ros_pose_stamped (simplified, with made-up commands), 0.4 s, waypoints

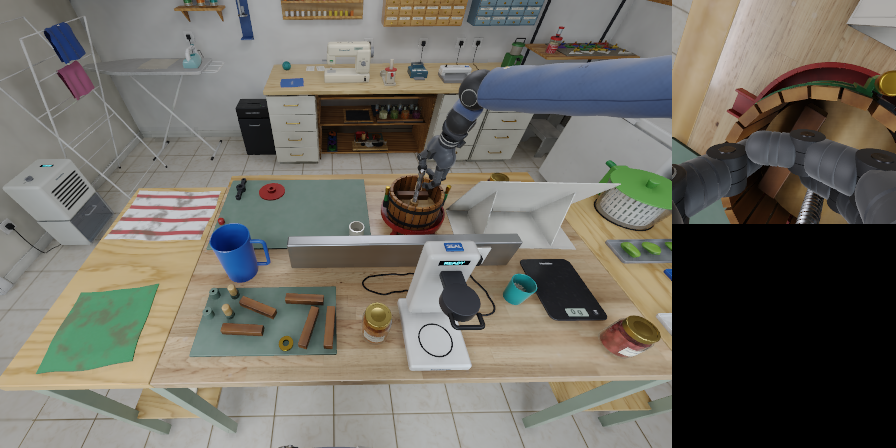R 957 -326 189, 28 9 -95, -87 -39 -29, 6, tips 0 -24 177, 15 -14 156, -15 23 179. Base. Head 0 46. Camera 138 -8 806, 69 0 -72, 0 -100 0
pose: {position: {x: 0.9570, y: -0.3259, z: 0.1895}, orientation: {x: -0.827, y: 0.541, z: -0.095, w: 0.116}}
gripper: {position: 0.0060}
thumb: {thumb_x: 0.0000, thumb_y: -0.0240, thumb_z: 0.1768}
index: {index_x: 0.0152, index_y: -0.0137, index_z: 0.1556}
middle: {middle_x: -0.0152, middle_y: 0.0228, middle_z: 0.1786}
base: {forward: 0.0000, left: 0.0000, turn_left: 0.000}
head: {pan: 0.000, tilt: 0.803}

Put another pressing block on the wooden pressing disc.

pose: {position: {x: 0.9452, y: -0.3129, z: 0.2942}, orientation: {x: -0.828, y: 0.542, z: -0.094, w: 0.110}}
gripper: {position: 0.0056}
thumb: {thumb_x: 0.0000, thumb_y: -0.0235, thumb_z: 0.1768}
index: {index_x: 0.0152, index_y: -0.0139, index_z: 0.1555}
middle: {middle_x: -0.0152, middle_y: 0.0224, middle_z: 0.1785}
